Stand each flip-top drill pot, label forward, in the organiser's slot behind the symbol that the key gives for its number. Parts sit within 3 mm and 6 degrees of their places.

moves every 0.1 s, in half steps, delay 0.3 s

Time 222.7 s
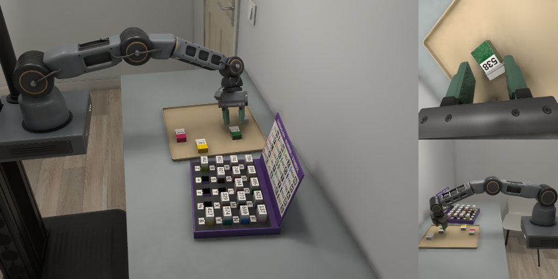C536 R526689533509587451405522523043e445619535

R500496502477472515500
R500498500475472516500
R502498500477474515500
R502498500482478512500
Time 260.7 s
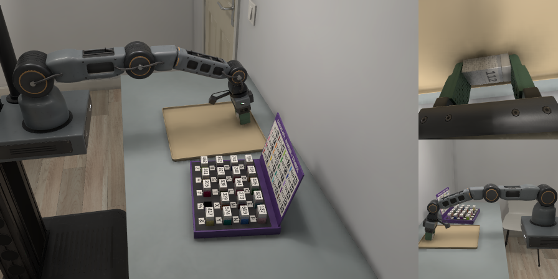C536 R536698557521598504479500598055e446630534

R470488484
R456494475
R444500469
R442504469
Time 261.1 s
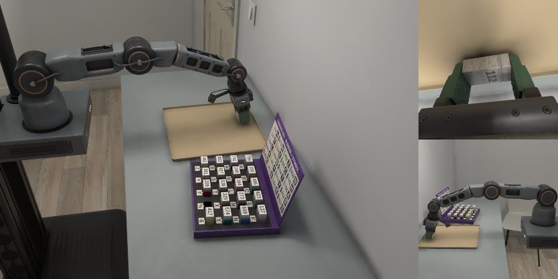C536 R535696557521598504479500598055e446625533

R452512475
R466516483
R482514492
R493508497500500502510
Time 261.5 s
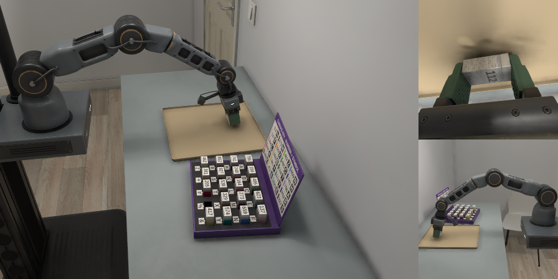C536 R525696551522598504479500598055e442607531

hold
hold
hold
hold
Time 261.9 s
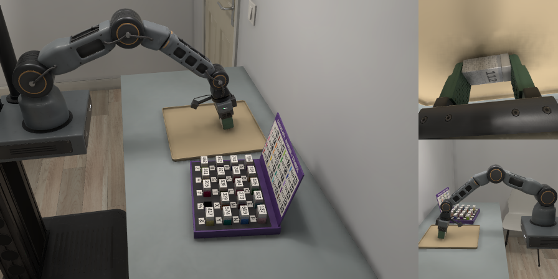C536 R520698548521598504479500598055e441604530

hold
hold
R500494500
R500488500
R500474500496496501500
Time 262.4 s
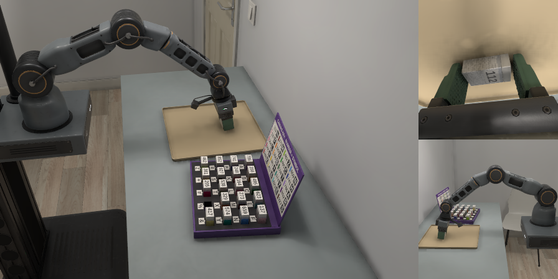C536 R520698548520598504479500598065e441604530

R500466498495492503500
R500468498489484506500
R498480498484476512478
R498492500481470514500
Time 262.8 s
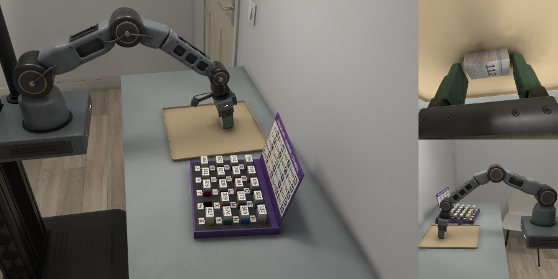C536 R520695548520598503477501597065e440602530

R498496500479468515500
R496498501478468513500
R496500503478468513500
R496500503479468515500
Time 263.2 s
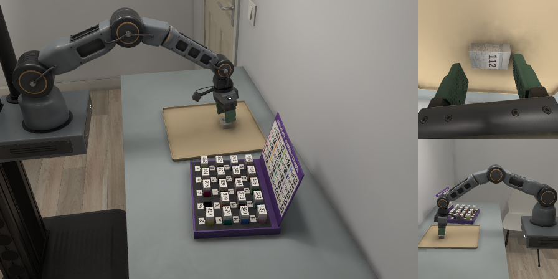C536 R520691548512599495460510591065e440603531

R498498502479470515500
R498498502479470515500
R498498502478468513500
R499498504478468513500
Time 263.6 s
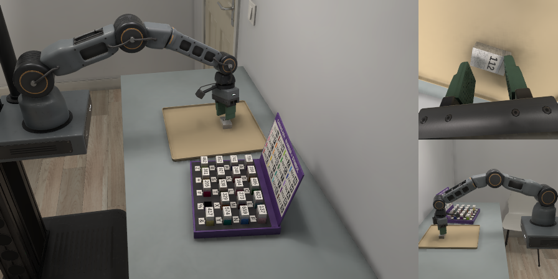C536 R519691549505598481439518577043e442609535

R498498502479468515500
R498498502479468515500
R498498502481468514500
R499496504480470512500
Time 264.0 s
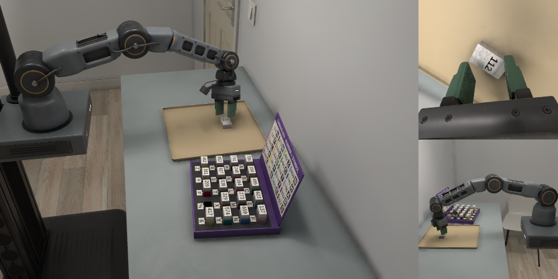C536 R519690549502594466421522558043e442615539

R499498504478470513500
R501496504478468513500
R500498502479468515500
R500496502479468515500
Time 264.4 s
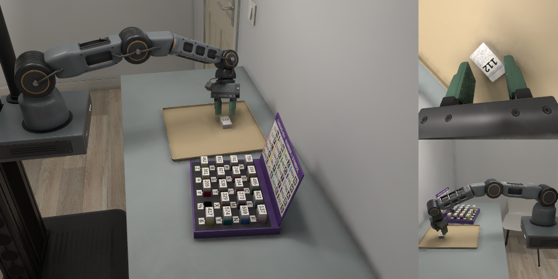C536 R518690550502588453408520535043e442622542

R501498504479468515500
R501496504478468513500
R500498502478470513500
R502496502480472512500
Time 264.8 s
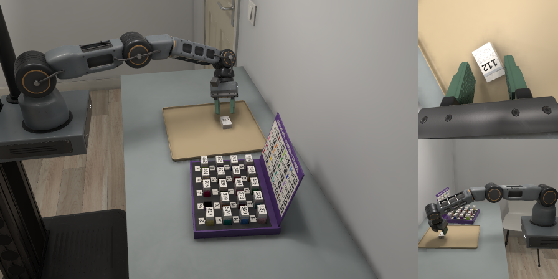C536 R519689550506580440401514509043e442627546

R502496500482474512500
R500498500488480509500
R500498500493488506500
hold
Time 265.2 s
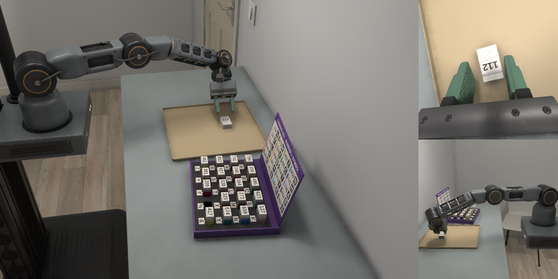C536 R519688551512571431401504487043e441629549

hold
hold
R500518498
R500534498
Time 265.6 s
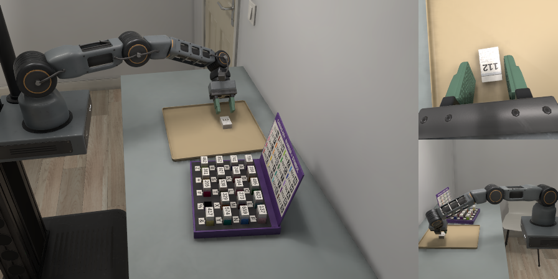C536 R519688551515568428402500479043e440628550

R500540498
R500532500502502500486
R500518500
R500508500
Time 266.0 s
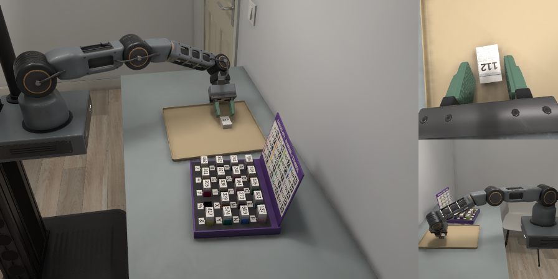C536 R519692551515568428402500479043e440630550

hold
hold
hold
hold
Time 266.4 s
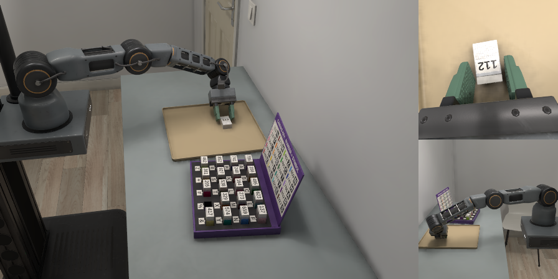C536 R519696551515569429402500480040e440635550

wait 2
R500496500500500498500
R500488500502502498500
R500474498507506494500
R499462494512512491500
R497460486519518486500
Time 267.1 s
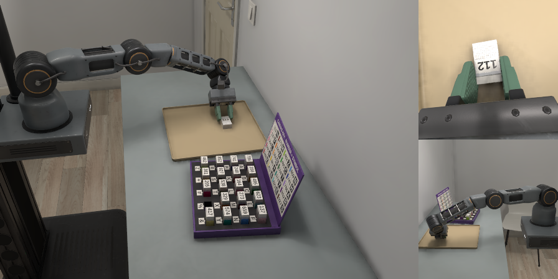C536 R519696551515568429402501480033e440634550

R495468477523522483500
R492470461526524480500
R487470446526524480500
R483466430526524480500
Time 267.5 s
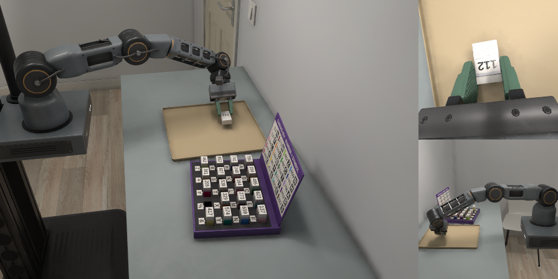C536 R519689550514573434401508488033e440623548

R483466420527524482500
R483464410527524482500
R482464404525524481500
R480466402525526481500
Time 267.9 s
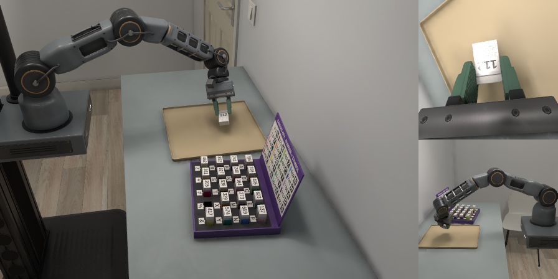C536 R516683539515583446403523508033e438604539

R480470402525524483500
R481474402527524482500
R481476402526524480500
R481480402525524481500
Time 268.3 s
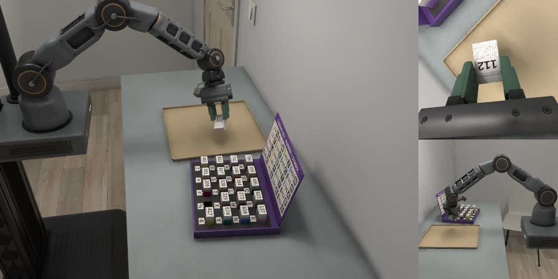C536 R512676519519589460410533530033e432587525

R482484404525524481500
R482486404525524483500
R481488402525524481500
R483492399526524480500
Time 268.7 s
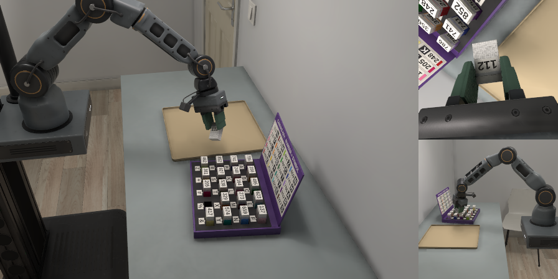C536 R508671498526593474422537552033e425578513

R483498401526524480500
R483500401525526481500
R481502402525526481500
R482506404526524480500
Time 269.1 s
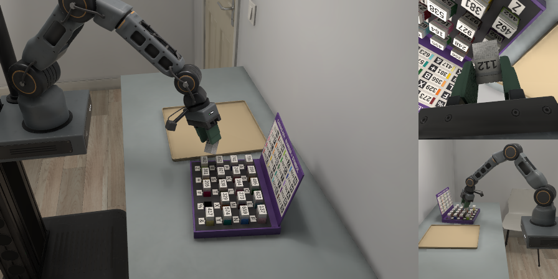C536 R505669478535592486438534571033e420575501

R485510407526524480500
R489514417526524480500
R491520428525524481500
R496532444525524481500
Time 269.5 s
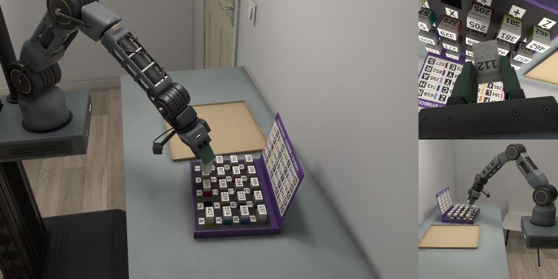C536 R501669457547588496457527586033e417576490

R504540458526524480500
R507542474525522481500
R509538484519520484500
R507528494512514489500
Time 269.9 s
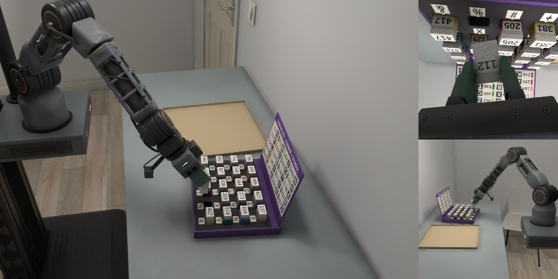C536 R499674441558581503476514596033e417581479

R504516499507508494500
hold
R500500502502500500500
R500500502
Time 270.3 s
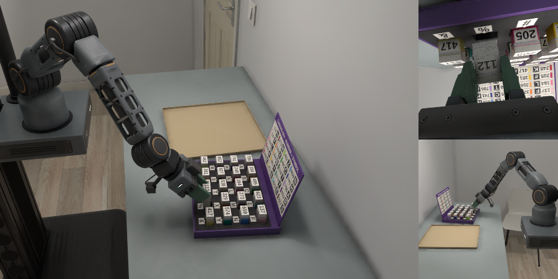C536 R501682437568574505490502599033e419588474

hold
hold
hold
hold
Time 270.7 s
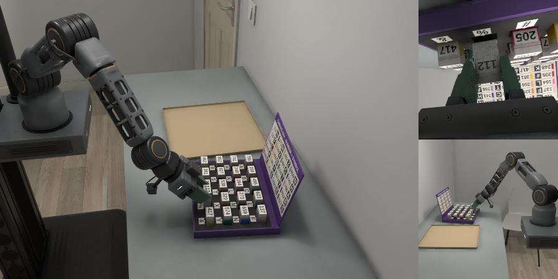C536 R501682437568573506491501600033e419588473

hold
R504504499502502500500
R504506499
R504508499
R502508500
R502510500
R500512500
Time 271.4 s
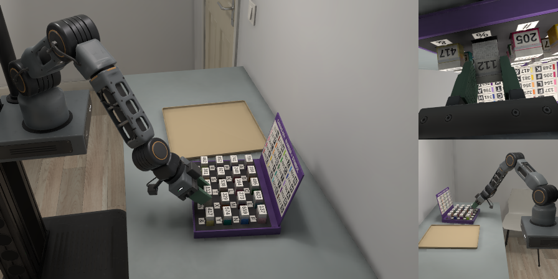C536 R502683437568573506492500600033e420589473

R500512500
R500512500
R500510500
R500510500
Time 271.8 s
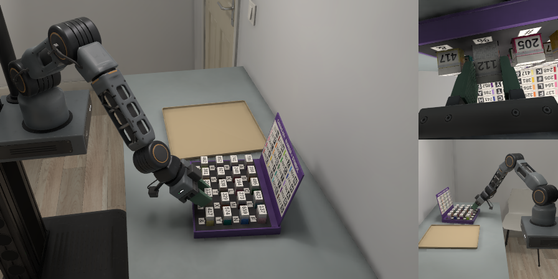C536 R502685437569573506492500600033e420590473

R500512500
R500512500
R498512500
hold
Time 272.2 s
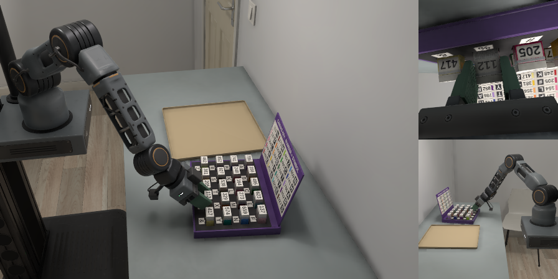C536 R502688437569573506492500600033e421592472

hold
R500500500
hold
R500500500500500500510
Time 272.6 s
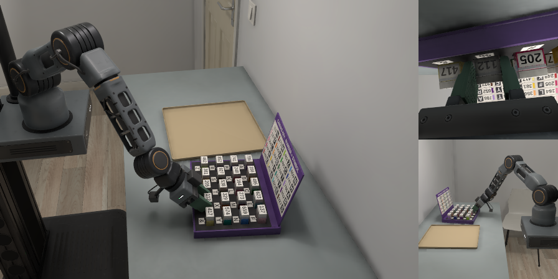C536 R502690437569573506492500600033e422593471

hold
hold
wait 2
R496496499
R490490500
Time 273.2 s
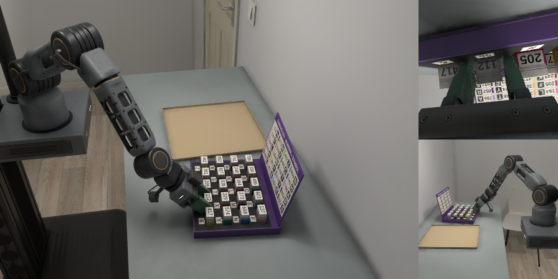C536 R502690437569573506492500600043e422593471

R475474499
R458458496
R446440495
R442432496500500500527
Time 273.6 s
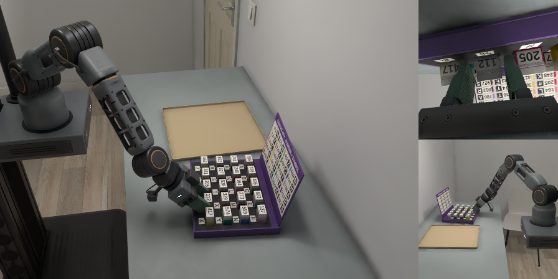C536 R500688437569573506492500600043e421592471

R446434497
R452442496
R469460498
R484478499
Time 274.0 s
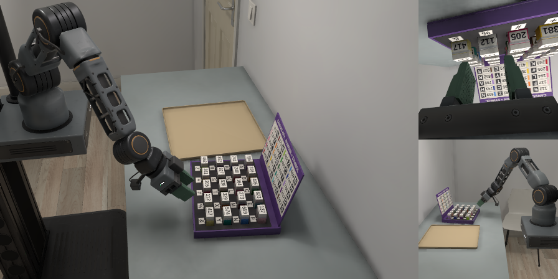C536 R489676436569572505492500600043e413582474

hold
R498498498
hold
hold
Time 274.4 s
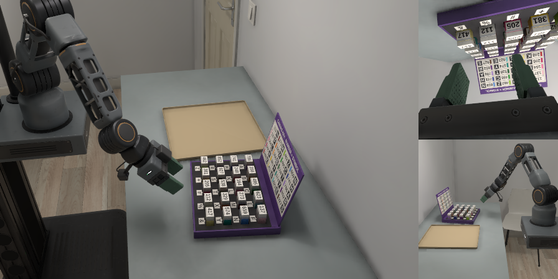C536 R483669436569572506492500600067e406575477

hold
hold
hold
hold
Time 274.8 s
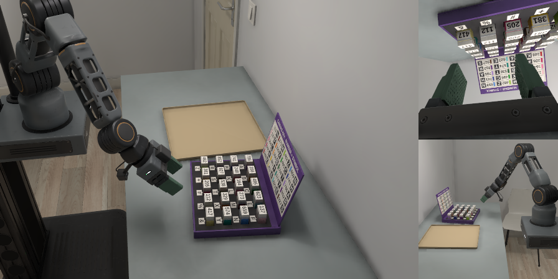C536 R483668436569573506492500600070e406575477

hold
hold
hold
hold
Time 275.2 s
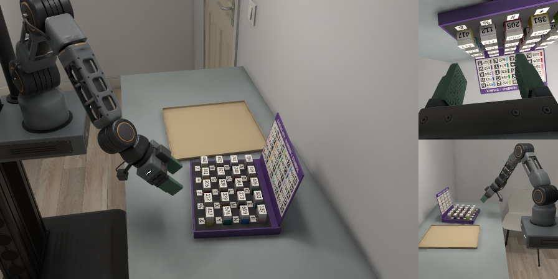C536 R483668436569573506492500600070e406575477

done
